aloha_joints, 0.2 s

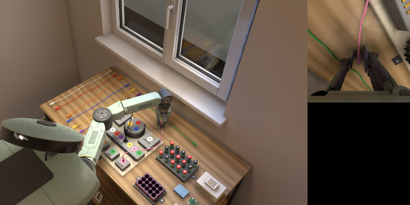R joints -43 91 89 65 90 91 107, 859 114 801, 0 0 -100, -77 64 0, 22. Torso joints 616. Base. Camera -35 -614 2170, 52 47 -71, 70 -71 4
[-0.749, 1.580, 1.550, 1.140, 1.569, 1.596, 1.870, 0.18, 0.616, 0.000, 0.000, 0.000]

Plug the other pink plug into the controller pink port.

[-0.749, 1.577, 1.552, 1.141, 1.570, 1.593, 1.868, 0.18, 0.616, 0.000, 0.000, 0.000]
